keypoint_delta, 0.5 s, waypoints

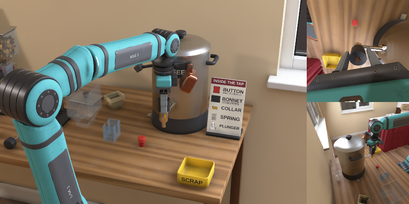R 22 768 1474, 0 100 0, 1 0 100, 51. Base. Camera 1731, -1 46 89, 100 2 0

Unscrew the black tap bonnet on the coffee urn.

R500500501435500544565500455
